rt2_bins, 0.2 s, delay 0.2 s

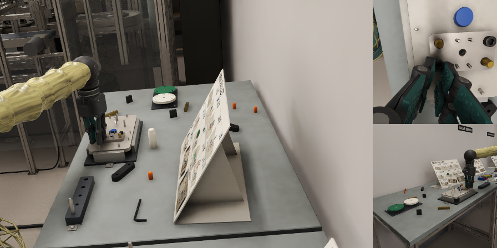R 554 -393 72, 1 0 -100, 67 -75 0, 12. Base. Camera 227 -1653 672, 42 80 -42, 86 -50 -8

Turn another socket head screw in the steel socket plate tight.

0 127 134 128 129 128 52 255 128 128 128
